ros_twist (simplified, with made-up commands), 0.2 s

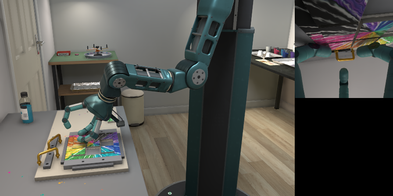R 376 -403 755, 43 -57 -70, 88 9 47, 50, tips 0 -34 139, 29 17 138, -28 16 137. Base. Camera 1083 68 1150, -90 -29 -32, -30 95 -1

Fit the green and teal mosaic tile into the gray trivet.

twist: {linear: {x: -0.010, y: 0.000, z: 0.051}, angular: {x: -0.03, y: -0.06, z: 0.00}}
gripper: {position: 0.050}
thumb: {thumb_x: 0.000, thumb_y: 0.000, thumb_z: 0.000}
index: {index_x: 0.000, index_y: 0.000, index_z: 0.000}
middle: {middle_x: 0.000, middle_y: 0.000, middle_z: 0.000}
cmd_vel: {linear: {x: 0.000, y: 0.000}, angular: {z: 0.00}}
